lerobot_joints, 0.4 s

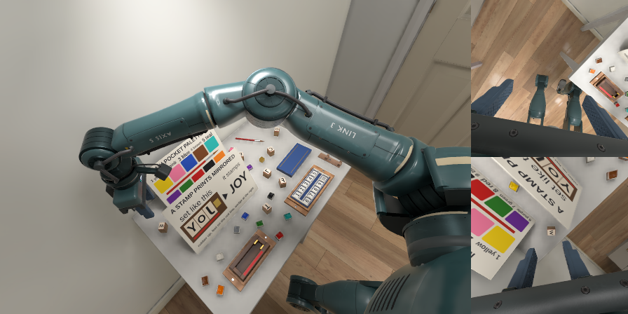R joints 111 13 -125 52 -55 80 0, 606 -151 147, 0 1 -100, -49 87 1, 42. L joints 117 39 -92 107 -65 98 -110, 394 134 252, 0 0 -100, 0 -100 0, 110. Torso joints 320. Base. Camera 291 24 623, 23 -59 -77, -96 -26 -8
{"right_j1.pos": 111.0, "right_j2.pos": 13.5, "right_j3.pos": -125.4, "right_j4.pos": 52.5, "right_j5.pos": -54.6, "right_j6.pos": 80.5, "right_j7.pos": -0.1, "right_grip.pos": 38, "left_j1.pos": 117.4, "left_j2.pos": 38.5, "left_j3.pos": -92.2, "left_j4.pos": 107.4, "left_j5.pos": -65.0, "left_j6.pos": 97.7, "left_j7.pos": -109.8, "left_grip.pos": 100, "t1.pos": 319.5, "forward.pos": 0.0, "left.pos": 0.0, "turn_left.pos": 0.0}

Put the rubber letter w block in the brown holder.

{"right_j1.pos": 100.6, "right_j2.pos": 11.2, "right_j3.pos": -124.5, "right_j4.pos": 46.6, "right_j5.pos": -59.0, "right_j6.pos": 74.7, "right_j7.pos": 8.4, "right_grip.pos": 38, "left_j1.pos": 117.4, "left_j2.pos": 38.5, "left_j3.pos": -92.2, "left_j4.pos": 107.5, "left_j5.pos": -65.0, "left_j6.pos": 97.6, "left_j7.pos": -109.8, "left_grip.pos": 100, "t1.pos": 319.7, "forward.pos": -0.2, "left.pos": 0.3, "turn_left.pos": 0.0}
